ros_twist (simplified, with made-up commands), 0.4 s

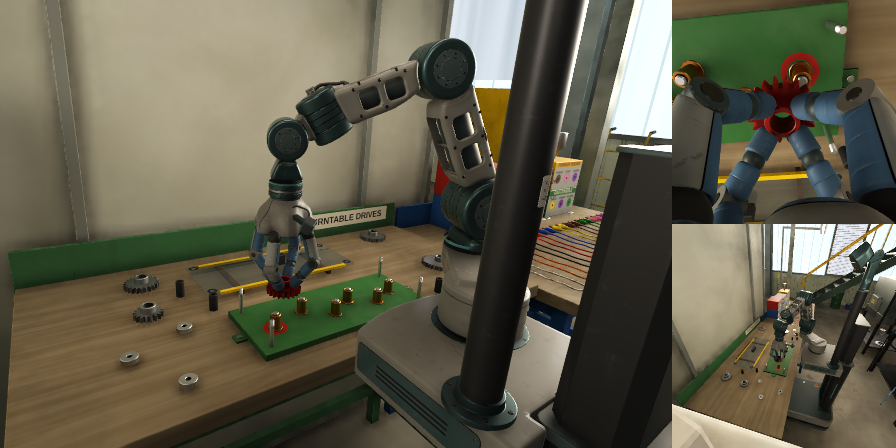R 340 222 109, 1 0 -100, 77 64 0, 22, tips 0 -22 155, 21 0 155, 0 19 155, -21 0 155. Base. Camera -291 566 443, 77 -56 -30, -57 -82 6

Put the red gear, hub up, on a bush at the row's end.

twist: {linear: {x: -0.020, y: 0.042, z: 0.000}, angular: {x: 0.00, y: 0.00, z: 0.00}}
gripper: {position: 0.007}
thumb: {thumb_x: 0.000, thumb_y: 0.000, thumb_z: 0.000}
index: {index_x: 0.000, index_y: 0.000, index_z: 0.000}
middle: {middle_x: 0.000, middle_y: 0.003, middle_z: 0.002}
ring: {ring_x: 0.000, ring_y: 0.000, ring_z: -0.002}
cmd_vel: {linear: {x: 0.000, y: 0.000}, angular: {z: 0.000}}
